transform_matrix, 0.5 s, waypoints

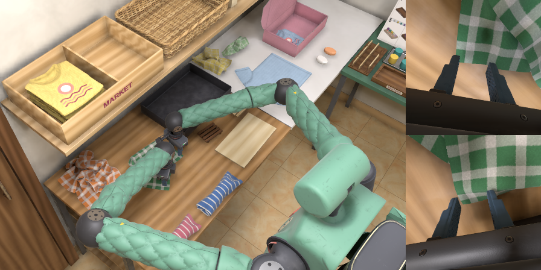R 805 -94 848, 0 0 -100, 100 0 0, 40. L 726 49 849, 0 0 -100, 56 -83 -1, 40. Base. Camera -25 700 2474, 39 -46 -80, -73 -68 4
right matrix: 0.001 1.000 -0.004 0.805 1.000 -0.001 -0.001 -0.094 -0.001 -0.004 -1.000 0.848; gripper: 0.040
left matrix: 0.831 0.556 -0.002 0.726 0.556 -0.831 0.005 0.049 0.001 -0.005 -1.000 0.849; gripper: 0.040
base: 0.000 0.000 0.000

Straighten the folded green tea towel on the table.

right matrix: 0.013 1.000 0.003 0.805 1.000 -0.013 -0.001 -0.099 -0.001 0.003 -1.000 0.813
left matrix: 0.831 0.556 -0.002 0.725 0.556 -0.831 0.005 0.050 0.001 -0.005 -1.000 0.813
